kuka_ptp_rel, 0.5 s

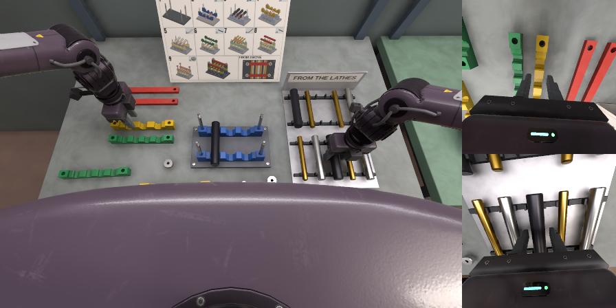R joints 88 71 -122 112 -57 -13 -53, 361 -331 25, 0 1 -100, 1 -100 -1, 42. L joints 95 52 -126 90 -58 3 39, 482 326 49, 0 0 -100, 100 1 0, 32. Torso joints 833. Base. Head 0 68. Camera 113 0 662, 37 0 -93, 0 -100 0

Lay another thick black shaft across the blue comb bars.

R: PTP_REL {A1 1.00, A2 0.88, A3 0.63, A4 1.17, A5 -1.66, A6 0.24, A7 0.44}
R: GRIP(0.2)
L: PTP_REL {A1 0.04, A2 0.12, A3 -0.01, A4 0.17, A5 0.01, A6 -0.09, A7 0.02}
